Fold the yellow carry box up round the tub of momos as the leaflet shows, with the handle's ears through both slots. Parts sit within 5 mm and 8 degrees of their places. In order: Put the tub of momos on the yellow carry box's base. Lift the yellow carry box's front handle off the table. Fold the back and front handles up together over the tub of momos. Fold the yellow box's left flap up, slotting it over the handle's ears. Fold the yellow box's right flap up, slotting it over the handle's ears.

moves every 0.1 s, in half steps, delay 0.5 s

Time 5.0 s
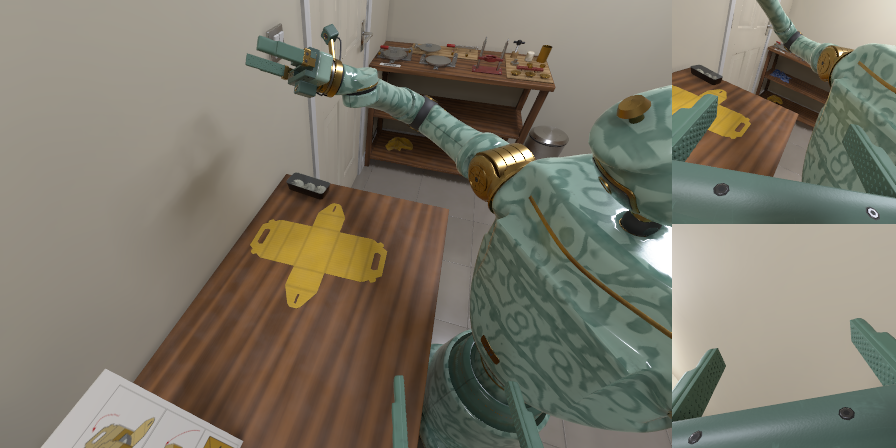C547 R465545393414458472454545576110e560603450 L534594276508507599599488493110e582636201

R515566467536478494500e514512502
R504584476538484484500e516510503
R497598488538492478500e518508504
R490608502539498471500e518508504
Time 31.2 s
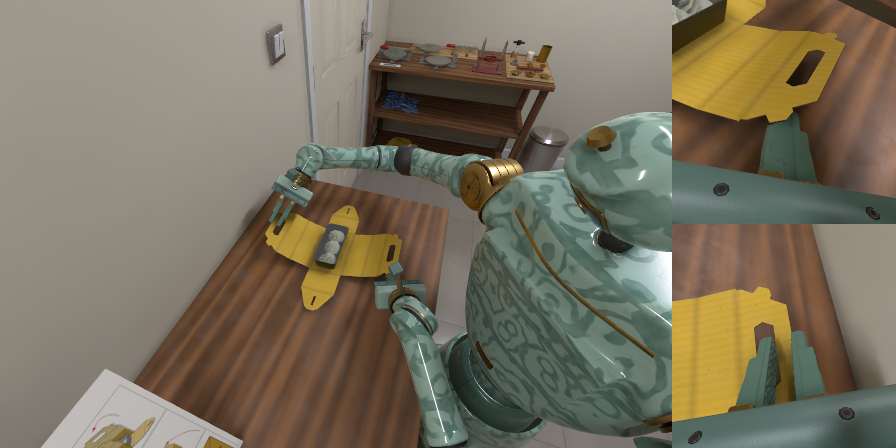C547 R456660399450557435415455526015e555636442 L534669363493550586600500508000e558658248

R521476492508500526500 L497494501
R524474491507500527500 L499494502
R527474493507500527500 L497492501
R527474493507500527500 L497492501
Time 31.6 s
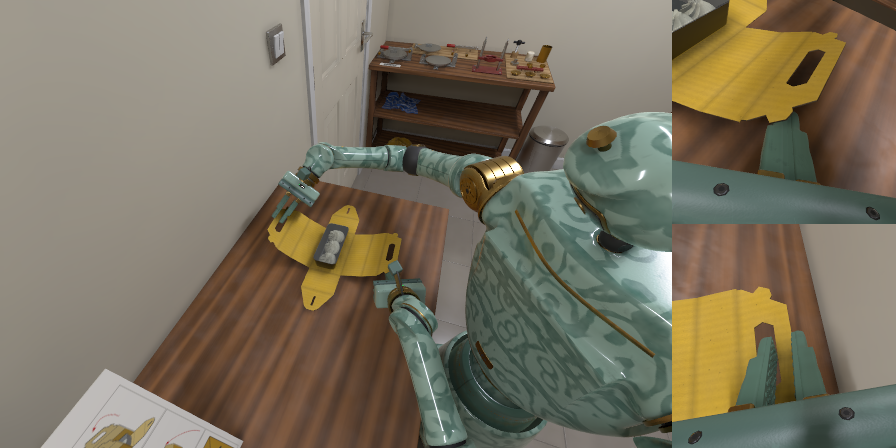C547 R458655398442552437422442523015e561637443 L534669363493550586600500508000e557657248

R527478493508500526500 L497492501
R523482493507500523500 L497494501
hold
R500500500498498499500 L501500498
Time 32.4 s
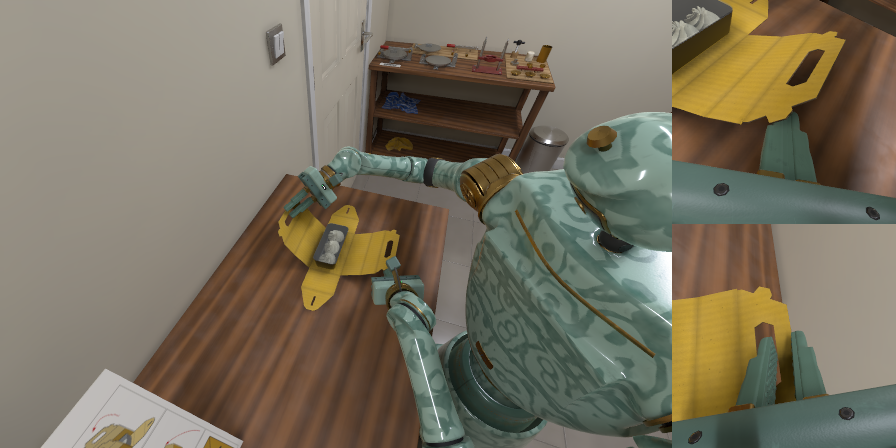C547 R468646395426534442449415515015e577648441 L532666364493550586600500508000e556656249

R474528508490500467500 L507508499
R475530506491502465500 L507508499
R475532506491500465500 L505508498
R477532507490500467500 L504508500
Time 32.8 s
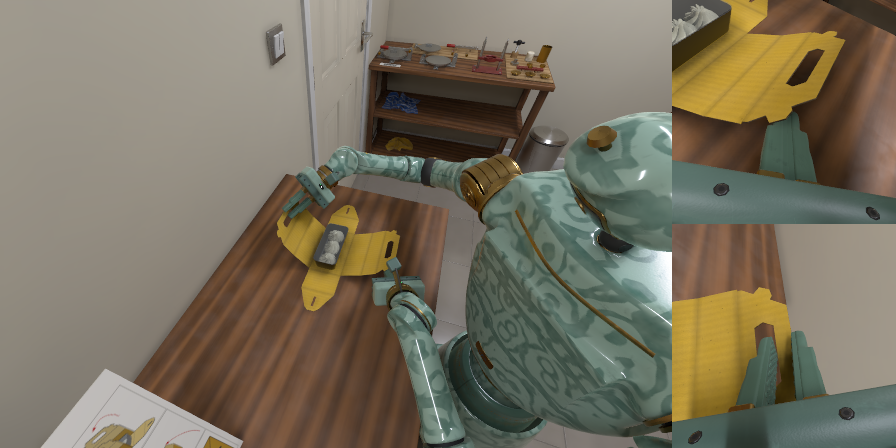C547 R465648396429538441442420517015e573646441 L533667364493550586600500508000e556656249

R484526506492500474500 L503506499
R489518504495502482510 L503504499
R497510503 L503502499
hold
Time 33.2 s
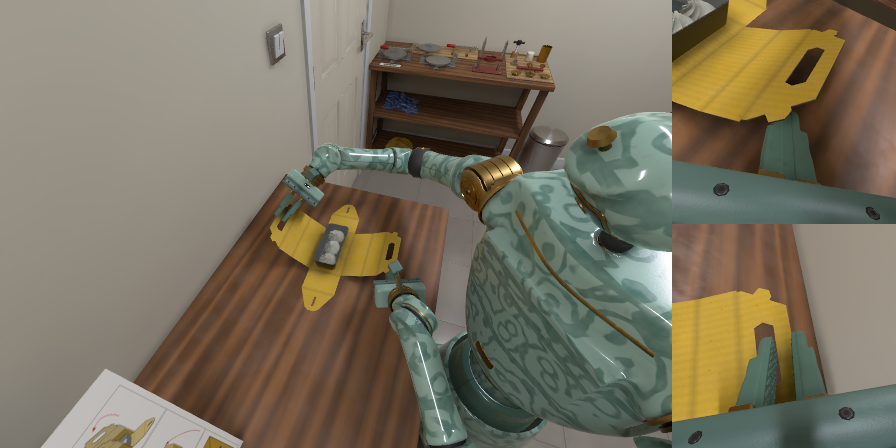C547 R460654398440550438425438522015e563638443 L534669363493550586600500508000e558658248

R500500500500500500500
R501498498
hold
hold
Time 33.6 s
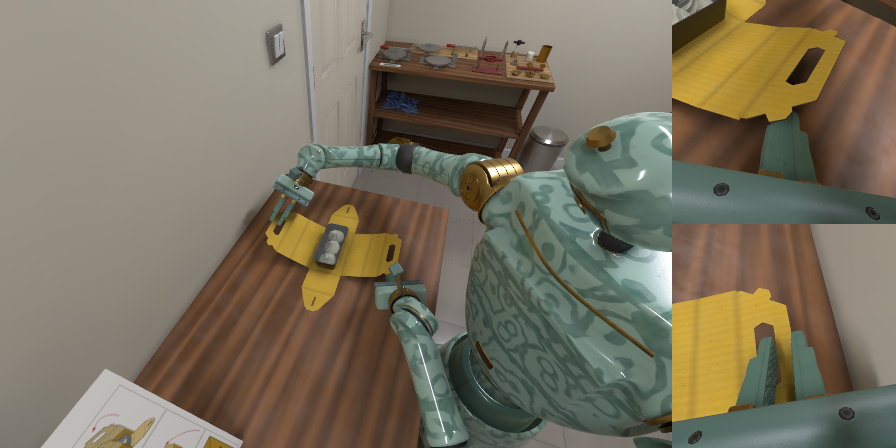C547 R456659399451557434414455525020e555634442 L534670363493550586600500508000e558658248

hold
R503496499498500495500
R504494500494500489540
R505494498488500477540
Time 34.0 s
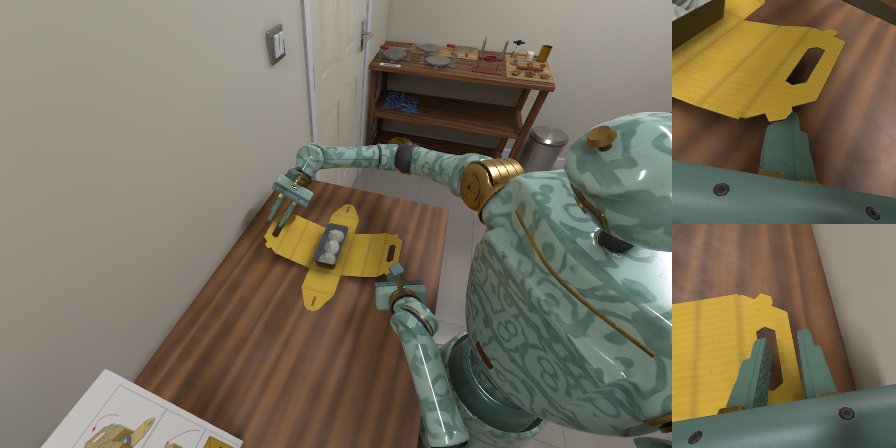C547 R455660399451557434414456526025e554635442 L534671363493550586600500508000e558658248

R508494497484500471540 L502500501
R508494497482500468540
R510500498482500466537
R510504498482500466500 L501498503
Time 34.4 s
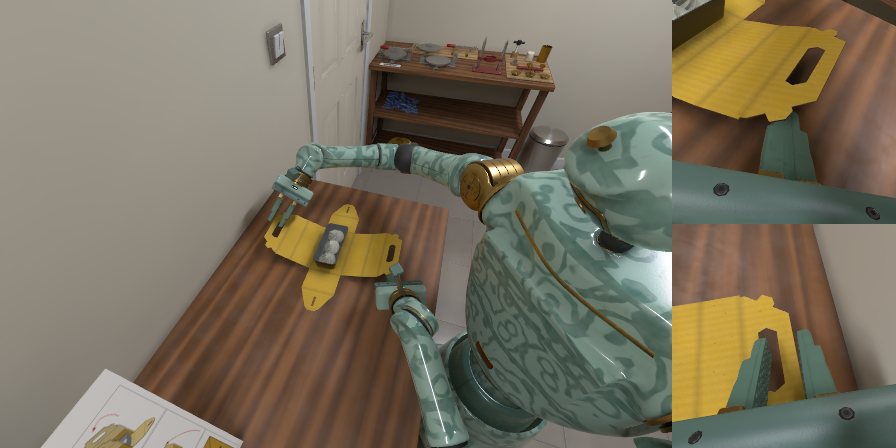C547 R456660399452558434413458526025e554634442 L534671363493550586600500508000e558658248

R508508497482500466500
R508512497482498466500
R506512496482498466500 L502500501
R506512496482500466500 L502500501500498500500
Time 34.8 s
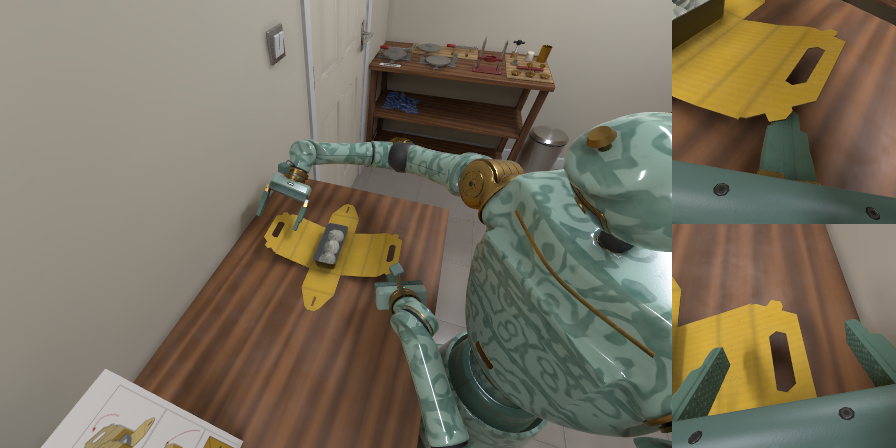C547 R457659399465559427406481530110e550632441 L534671363493550586600500508000e559659248

R508512497482500466500
R510512498482500466500
R512510497484500467500 L502498501
R518508495486500472500 L501500503
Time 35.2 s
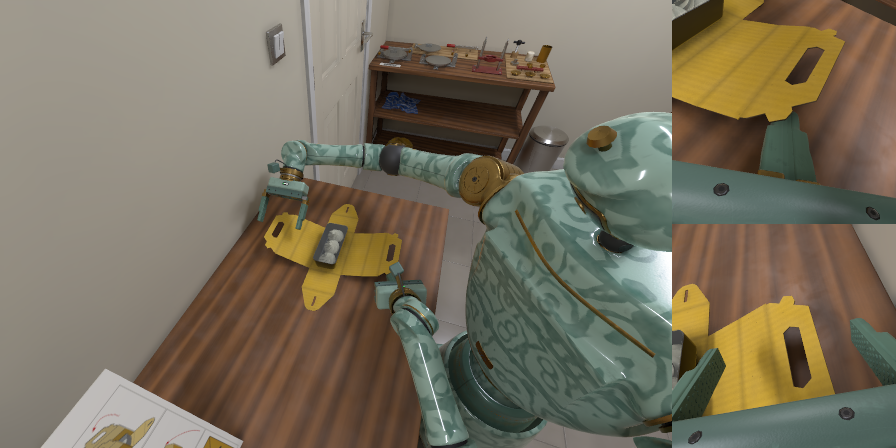C547 R459661398480556419405509530110e543632437 L534671363493550586600500508000e558658248

R523504493488500477500 L501498503
R527496493492500488500 L499492502
R530484492498500495500 L495484502
R530466492 L488474503
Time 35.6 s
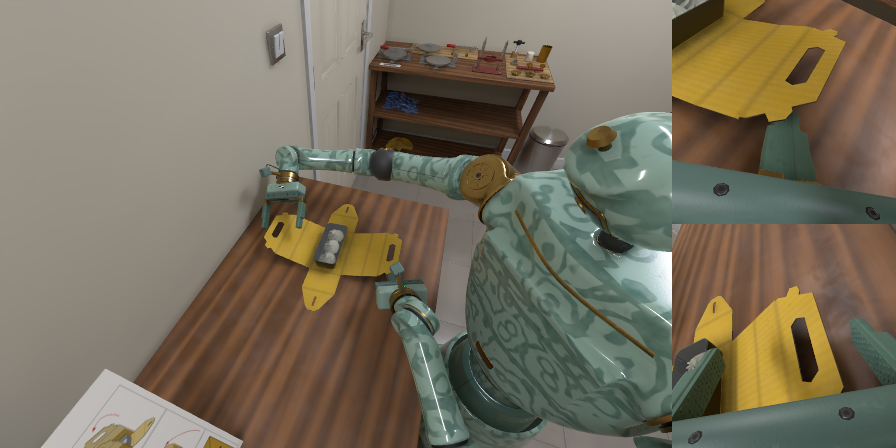C547 R460663398493548412411536527110e536632432 L535671364492550586600500509000e559659248

R530452492 L482468505
R529448493 L478464505
R532450492497500501500 L475464506
R535454491e536486527 L472464509
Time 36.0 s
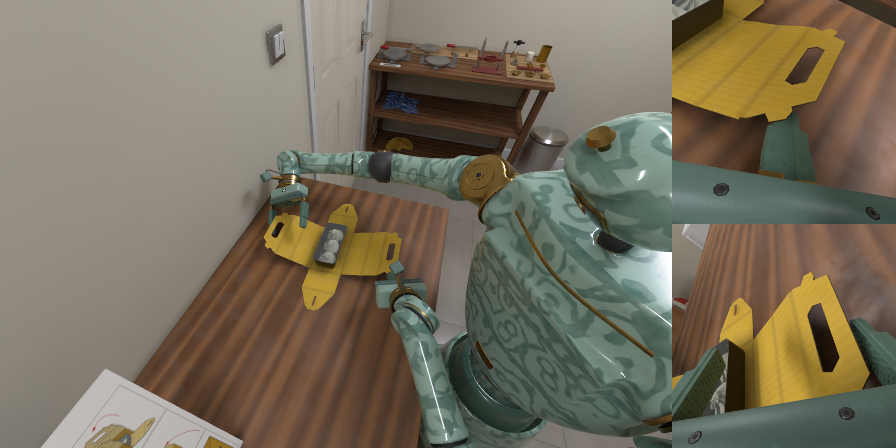C547 R465664396499542409416550524110e535633431 L534670364492550586600500509000e558659249

R536460492 L470468508
R536464492 L470472508
R537468490 L468474508
R540472489 L467476510
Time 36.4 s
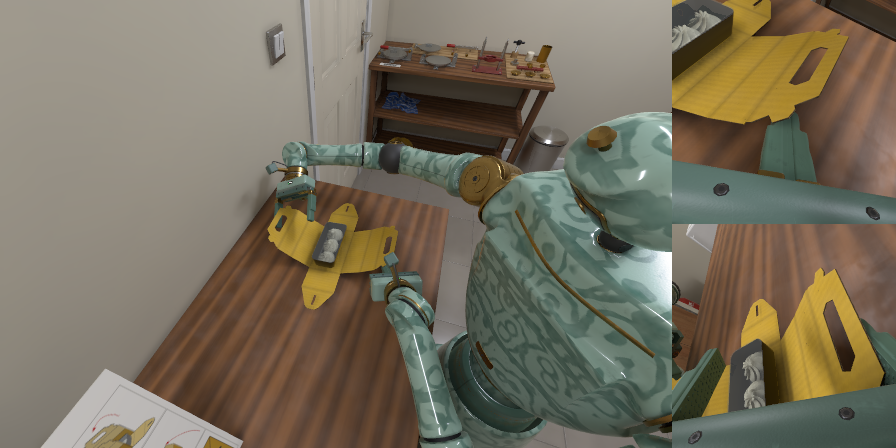C547 R471654395499543410417550524110e543631438 L530663365492550586600500509000e555655250

R537476490 L467478510
R537478490500500500500 L465482509
R537482490 L465486511
R537486490 L463488510
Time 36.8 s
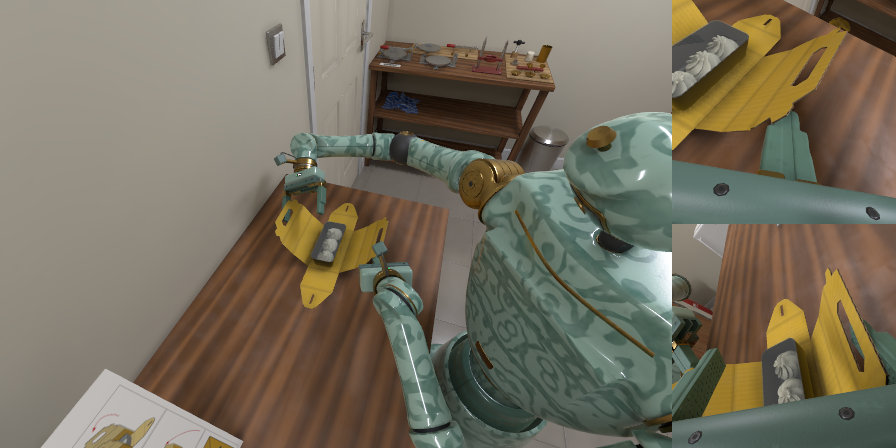C547 R478646393499542409417550524110e550627443 L524657367493550586600500509000e551650253

R537490490 L463490510
R537492490 L463494510
R537494490 L465498511499498502500
R533498490500500504500 L465498511
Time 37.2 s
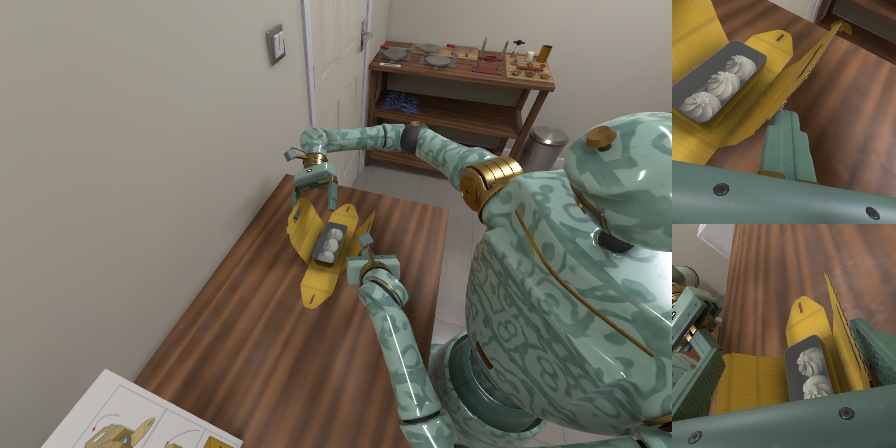C547 R486642390499542409417550524110e558621448 L517653369493550586600500509000e547645257

R528504491503500512500 L465500509
R522508495505500522500 L473502507
R517512497508500530500 L481502504
R512514497511498535500 L488500503
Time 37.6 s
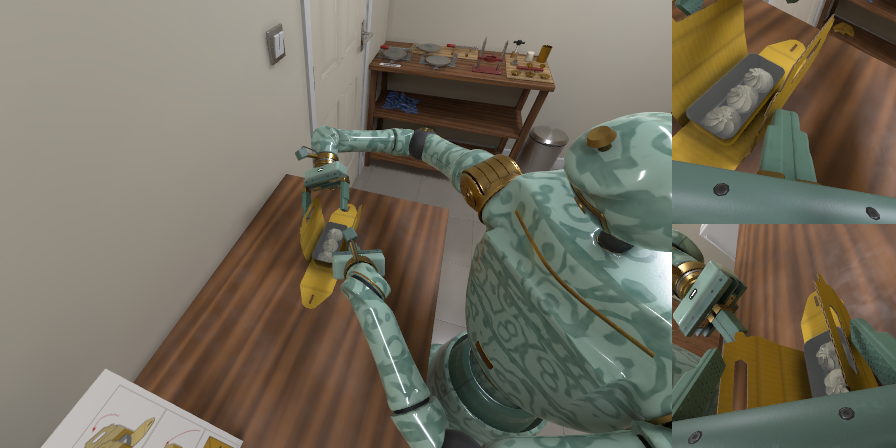C547 R494640388499542409417550524110e565627448 L509651371493550586600500509000e545642261

R508514497510498537500
R508516497511500535500
R507516499511500534500
R504512500507500527500
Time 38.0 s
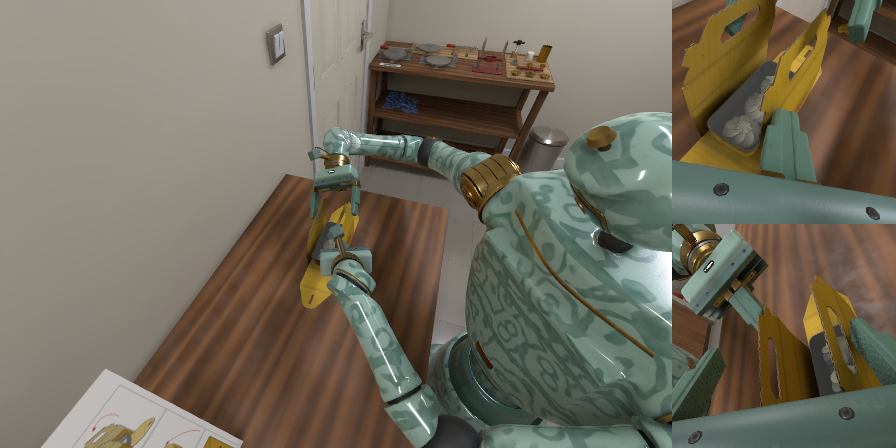C547 R499641387494545411412539526110e571633448 L502651373492550586600500509000e544639265

R503506499505500518500
R503504499503500508500
hold
hold
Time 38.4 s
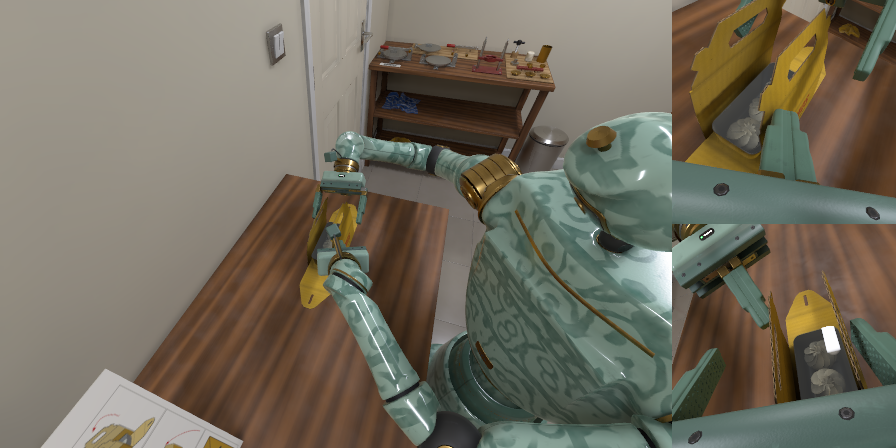C547 R501645386482548414405512527110e578639446 L501652373492550586600500509000e544639266

hold
R497500501500500500493
R493500501500500500477
R490500502500502500500
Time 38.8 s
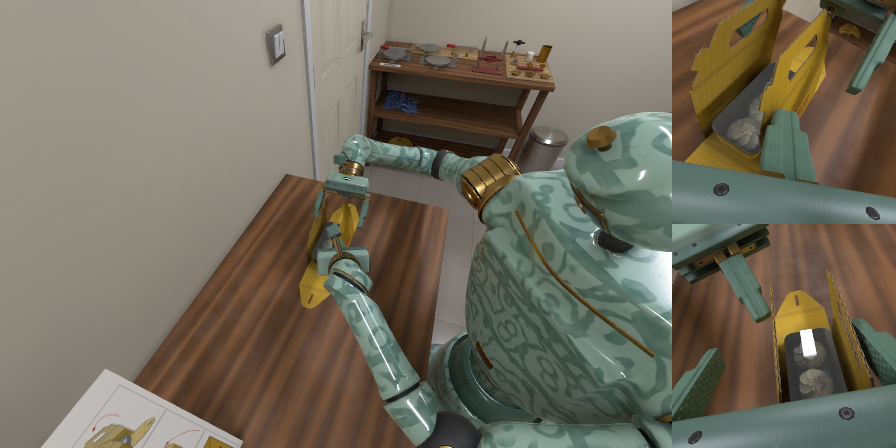C547 R501646386476549416404500528110e583642444 L501652373492550586600500509000e544639266

R488502503500502500485
R488504503500502500500
R488504503500502500480 L501500498
R493506501 L506500492
R498508499500502500482 L514502484
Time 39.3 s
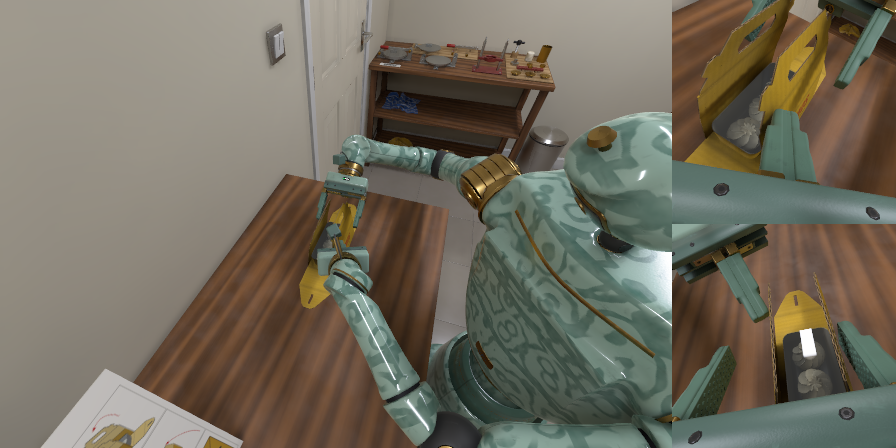C547 R500647387476549416404500528087e582642444 L501652373492550586600500509000e544639266

R499510497 L520504476
R501510498500500500490 L525504469
R501510498500500500490 L525504463
R501512498500500500490 L526504461
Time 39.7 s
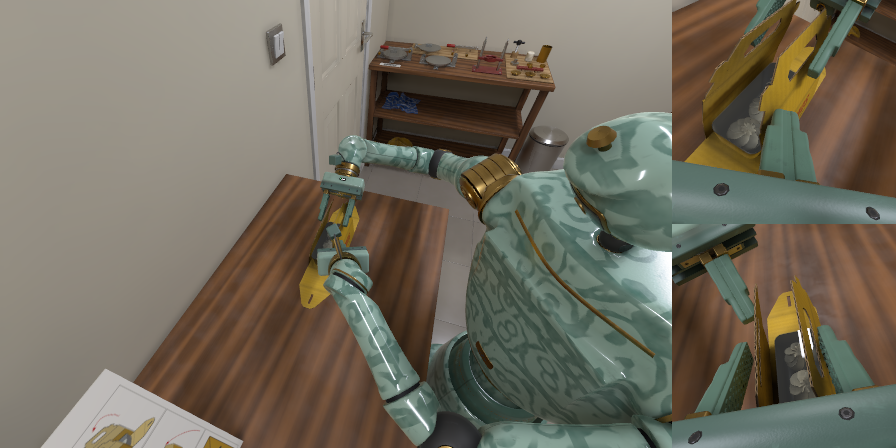C547 R498647387475548416404500529052e580642444 L501652373492550586600500509000e544639266

R501510498502500501490 L517506462
R501510498502500501490 L503506458500500500500
R501506498500500500492 L486506452501498498500
R501506498501500498492 L470506449501496498500
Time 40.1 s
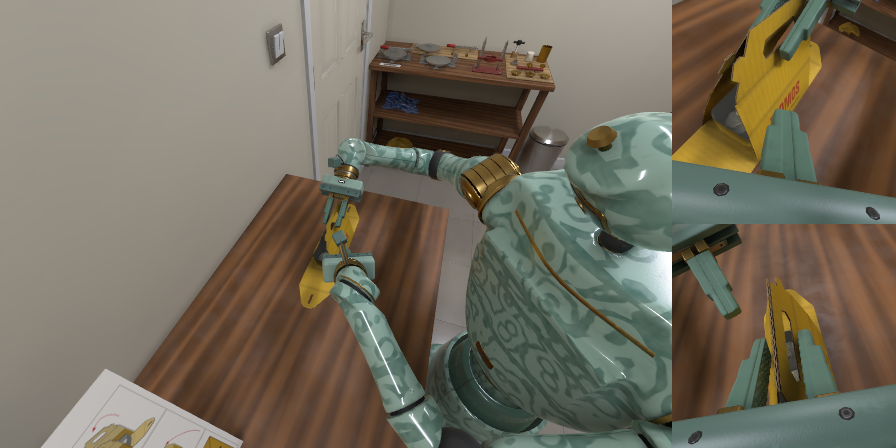C547 R497649387474548416404500530025e580642444 L505652369491550586600501510000e545641260

R499502497501500498495 L462506448500496500500
R500498500 L460506447500496500500
R500490500 L457512448500496500500
R497480501 L457516450500496500500e507506484
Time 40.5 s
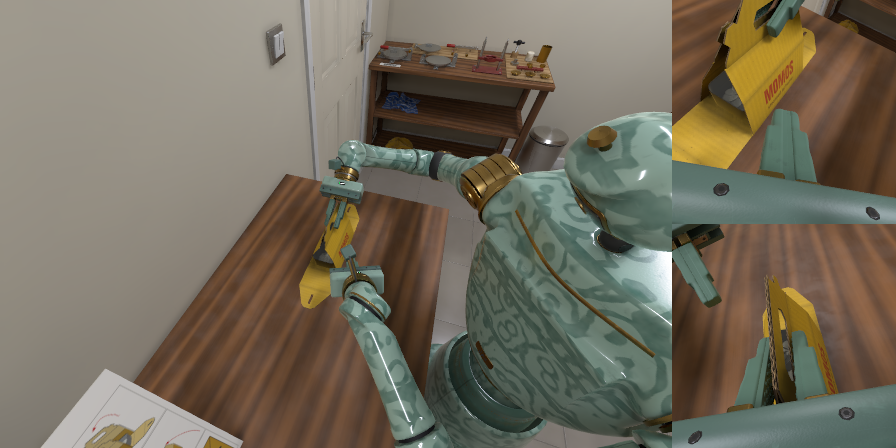C547 R497651387474548416404499530016e581643444 L508654360491550586600501510000e547644251

R493470501 L457520454500494500500
R488464501500498500500 L456522456
R485462500 L455522458499496502500
R483462499499498502500 L457520459499496502500
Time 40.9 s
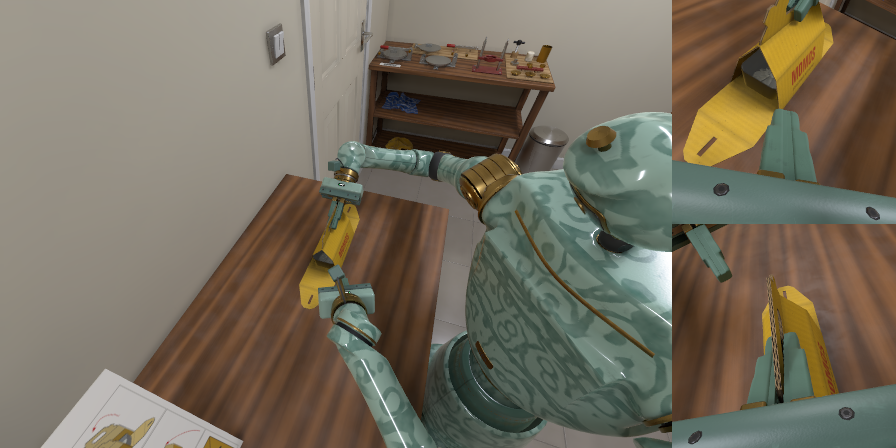C547 R497651387474548416404500530003e581643444 L501655349489550586599500513000e548644244

R487468501 L468516468500496500500
R491476500 L478512479
L489506491500498500500
R500496500
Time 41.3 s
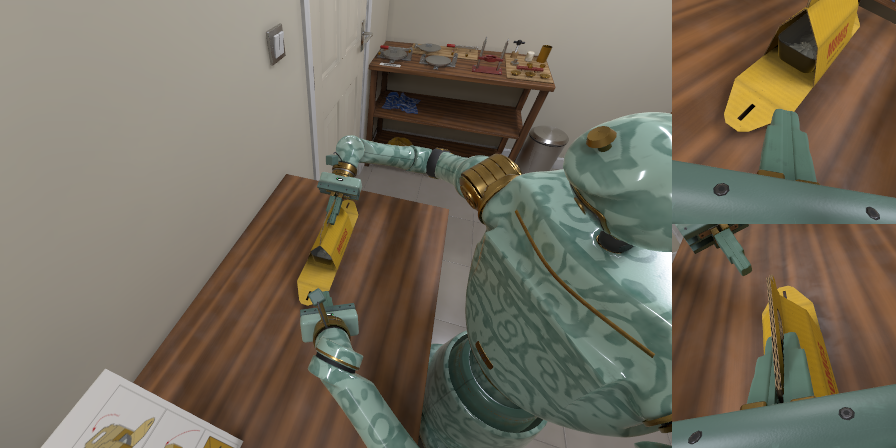C547 R496646387475549416404500529003e578641445 L492659339486550586599500516000e549644241

hold
hold
hold
hold
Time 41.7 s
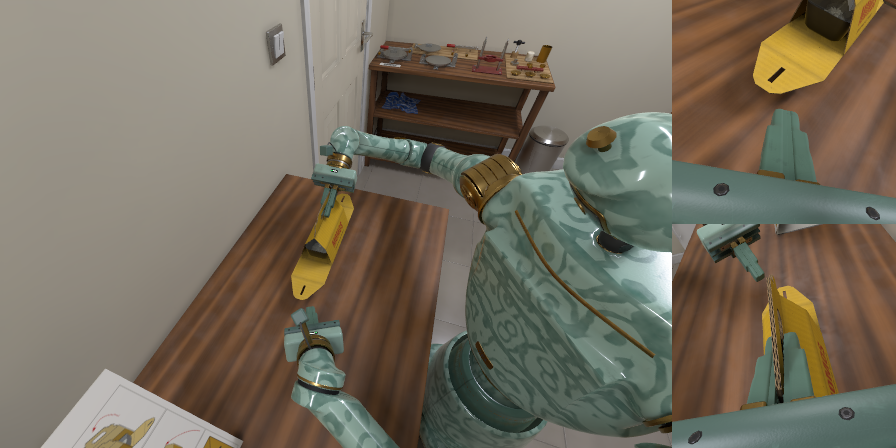C547 R492640387475548416404500528003e574637446 L484663332484550585598500518000e549644240

L503498499
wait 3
L500510504
L498522510
L496536518
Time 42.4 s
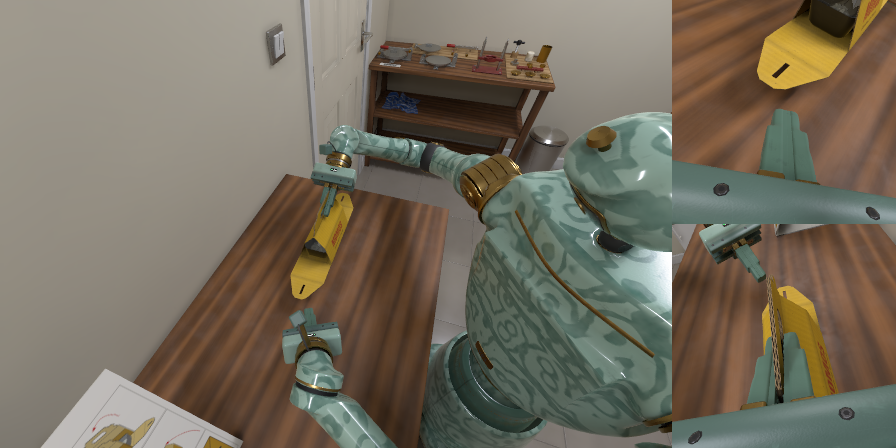C547 R492640387475548416404500528003e573637446 L484663332484550585598500519000e549644240

L494544528
R500500500 L494540539
R500506500 L492526547
R502520501 L491512549
R502534501 L492504542499500502500
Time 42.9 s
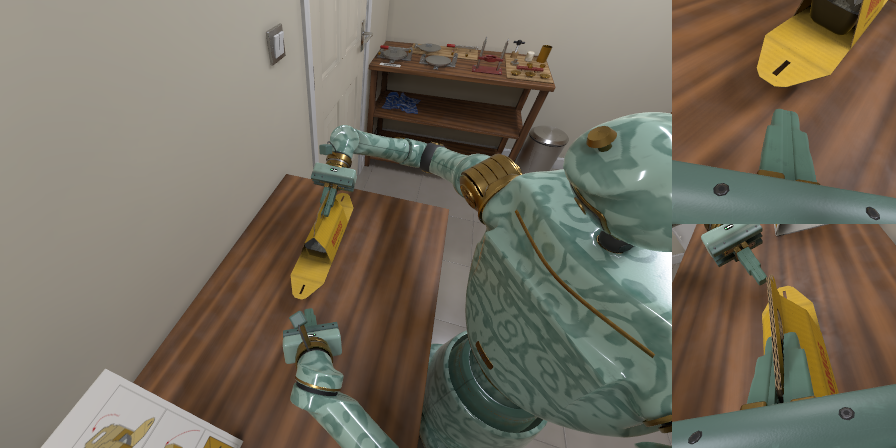C547 R492640387475548416404500528003e573637446 L484665333484550585598500519000e549645241

R502544501 L496498529
R503548499 L498498514
R503542499 L499498506500500500500
R503534499
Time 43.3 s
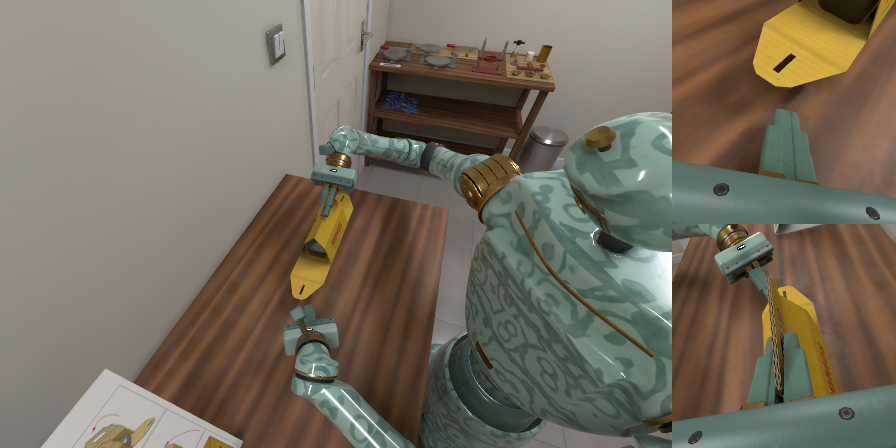C547 R492640387475548416404500528003e573637446 L482673341484550585598500518000e549647250

R502526501 L503492503
R502532501 L508484508
R499536502 L512472516
R500530500 L517460525500498500500
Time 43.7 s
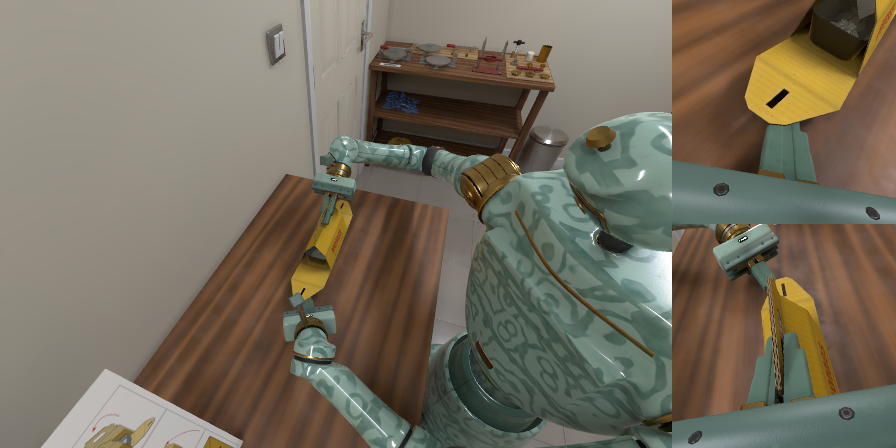C547 R492649387475548416404500528003e576640445 L481674347484550585598500518000e547645256

R502520501 L519452530
R502512501 L516450533500496500500
L512454536
L514456541500498500500
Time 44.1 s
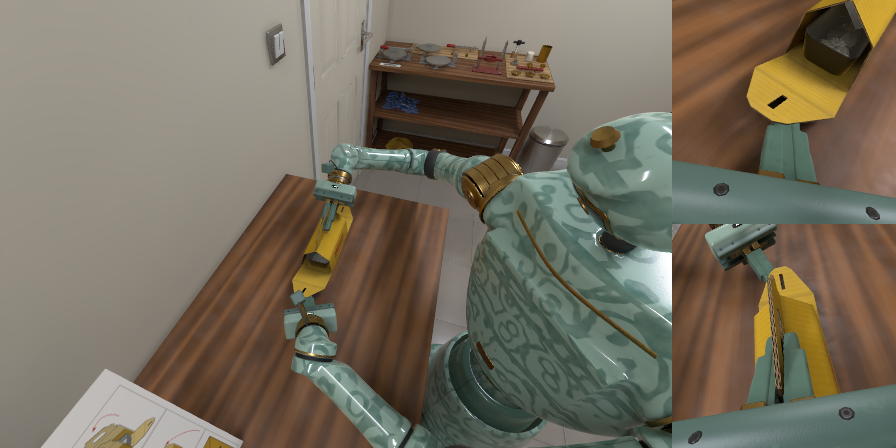C547 R493654387475548416404499528003e577642444 L482672348484550585598500518000e547645256

L515460544500498500500
L514468543500496500500
L511476535
L508484526500498500500
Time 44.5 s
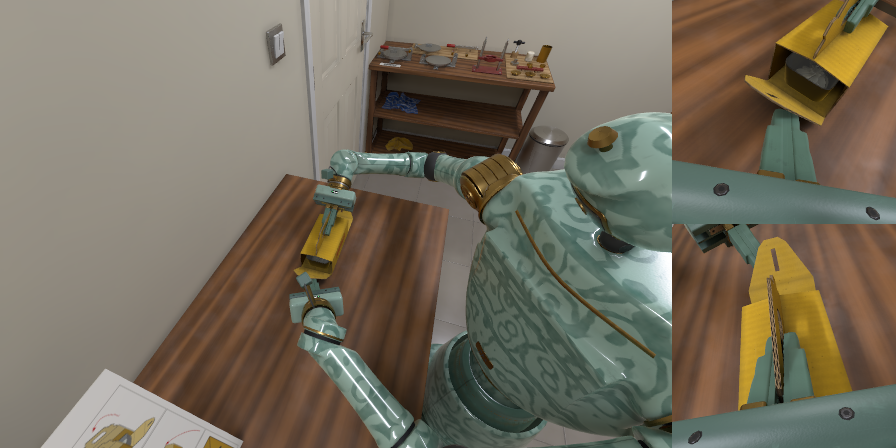C547 R492658387475547416404500528003e577643444 L485663354482550585598501520000e546642256

L505492513
hold
hold
hold
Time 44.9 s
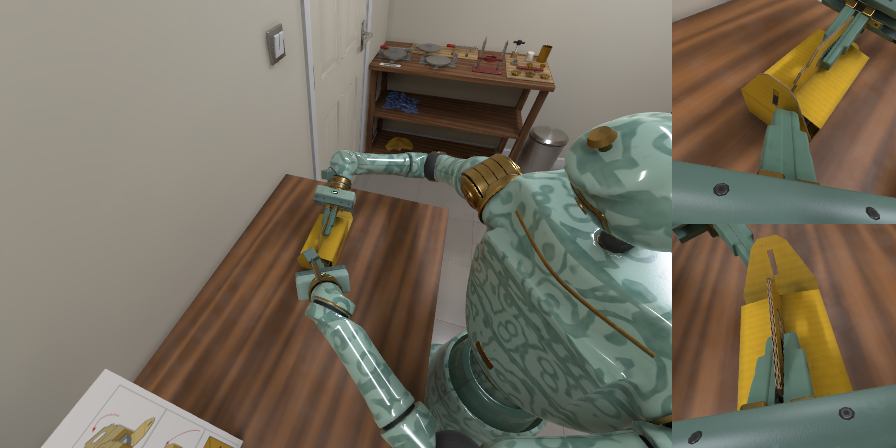C547 R492658387475547416404500528003e577643443 L488655363481550584598500522000e544638261

hold
hold
hold
R502504501 L502498505e503506508
